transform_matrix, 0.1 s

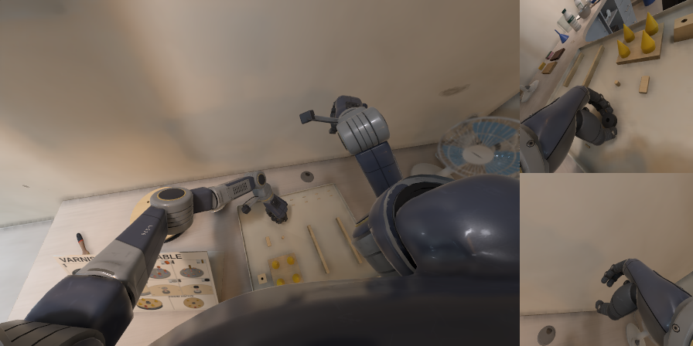R 432 -367 422, 35 -24 -91, 74 -52 42, 36, tips 15 21 124, 23 72 125, 7 72 125, -10 40 66, -22 39 59. L 322 -164 20, 0 0 -100, 77 64 0, 27, tips 15 -23 125, 24 -64 126, 6 -65 126, -10 -40 66, -21 -39 60. Base. Head -17 57. Camera 100 -23 787, 52 -16 -84, -30 -95 0
right matrix: 0.571 0.745 0.346 0.432 0.821 -0.517 -0.243 -0.367 -0.002 0.423 -0.906 0.422; gripper: 0.036; thumb: 0.015 0.021 0.124; index: 0.023 0.072 0.125; middle: 0.007 0.072 0.125; ring: -0.010 0.040 0.066; little: -0.022 0.039 0.059
left matrix: -0.644 0.765 -0.002 0.322 0.765 0.644 0.002 -0.164 0.003 -0.001 -1.000 0.020; gripper: 0.027; thumb: 0.015 -0.023 0.125; index: 0.024 -0.064 0.126; middle: 0.006 -0.065 0.126; ring: -0.010 -0.040 0.066; little: -0.021 -0.039 0.060
base: 0.000 0.000 0.000
head: -0.305 0.996

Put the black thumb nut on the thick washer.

right matrix: 0.571 0.745 0.346 0.433 0.821 -0.517 -0.243 -0.367 -0.002 0.423 -0.906 0.422; ring: -0.010 0.040 0.065; little: -0.021 0.039 0.059
left matrix: -0.644 0.765 -0.002 0.322 0.765 0.644 0.002 -0.164 0.002 0.000 -1.000 0.020; gripper: 0.010; thumb: 0.016 -0.040 0.120; index: 0.023 -0.055 0.123; middle: 0.006 -0.060 0.123; ring: -0.010 -0.040 0.064; little: -0.021 -0.039 0.058
